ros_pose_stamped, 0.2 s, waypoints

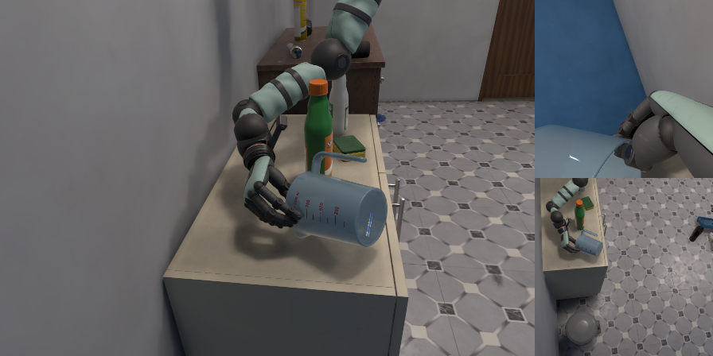R 489 265 80, -30 81 -51, 90 41 12, 0, tips 14 41 123, 21 53 125, 5 51 124, -11 48 121, -28 49 110. Base. Camera 784 728 477, -40 -76 -50, -86 50 -7
pose: {position: {x: 0.4894, y: 0.2645, z: 0.0799}, orientation: {x: -0.445, y: -0.745, z: -0.312, w: 0.387}}
gripper: {position: 0.0000}
thumb: {thumb_x: 0.0143, thumb_y: 0.0407, thumb_z: 0.1234}
index: {index_x: 0.0209, index_y: 0.0525, index_z: 0.1249}
middle: {middle_x: 0.0050, middle_y: 0.0514, middle_z: 0.1240}
ring: {ring_x: -0.0109, ring_y: 0.0483, ring_z: 0.1212}
little: {little_x: -0.0285, little_y: 0.0490, little_z: 0.1096}
base: {forward: 0.0000, left: 0.0000, turn_left: 0.000}

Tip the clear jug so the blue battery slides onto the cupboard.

pose: {position: {x: 0.4890, y: 0.2681, z: 0.0809}, orientation: {x: -0.440, y: -0.735, z: -0.331, w: 0.397}}
thumb: {thumb_x: 0.0191, thumb_y: 0.0688, thumb_z: 0.1091}
index: {index_x: 0.0191, index_y: 0.0334, index_z: 0.1154}
middle: {middle_x: 0.0050, middle_y: 0.0442, middle_z: 0.1205}
ring: {ring_x: -0.0108, ring_y: 0.0453, ring_z: 0.1199}
little: {little_x: -0.0289, little_y: 0.0489, little_z: 0.1096}
base: {forward: 0.0001, left: 0.0001, turn_left: 0.000}
